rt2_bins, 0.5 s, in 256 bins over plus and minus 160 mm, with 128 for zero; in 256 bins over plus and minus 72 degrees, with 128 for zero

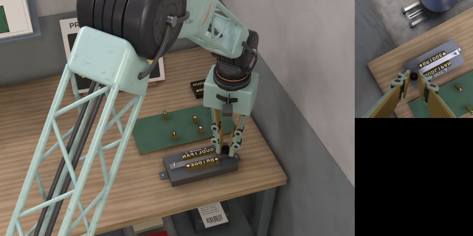R 841 84 64, 0 0 -100, -31 95 0, 23. Base. Camera 30 -366 1077, 57 43 -70, 59 -81 -1

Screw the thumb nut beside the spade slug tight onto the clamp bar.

0 128 129 128 128 128 128 199 128 128 128
